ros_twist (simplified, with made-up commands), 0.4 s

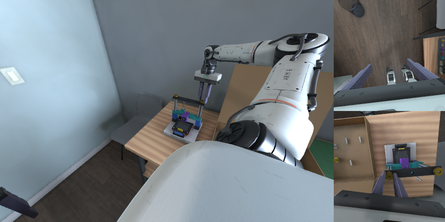R 220 -698 264, 0 0 -100, 98 -21 0, 27. L 479 95 192, 0 0 -100, 0 -100 0, 128. Base. Head -60 34. Camera 114 -77 592, 41 -72 -57, -87 -50 0

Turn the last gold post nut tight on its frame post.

right_twist: {linear: {x: 0.000, y: 0.000, z: 0.000}, angular: {x: -0.01, y: 0.01, z: -2.00}}
right_gripper: {position: 0.018}
left_twist: {linear: {x: 0.000, y: 0.000, z: 0.000}, angular: {x: 0.00, y: 0.00, z: 0.00}}
left_gripper: {position: 0.128}
cmd_vel: {linear: {x: 0.000, y: 0.000}, angular: {z: 0.000}}
head: {pan: 0.00, tilt: 0.00}
